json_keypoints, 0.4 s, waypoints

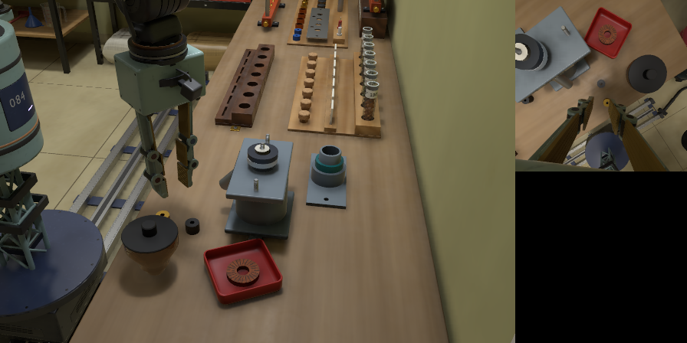R 672 -361 100, 0 1 -100, -66 -75 -1, 40. Camera 940 -1075 637, -13 81 -57, 99 16 1
{"arm": {"points": [671.8, -361.8, 220.0, 691.6, -338.5, 100.2, 652.3, -383.4, 99.8]}}

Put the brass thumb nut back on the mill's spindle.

{"arm": {"points": [646.9, -368.5, 170.2, 667.2, -346.2, 50.3, 626.7, -390.0, 50.2]}}
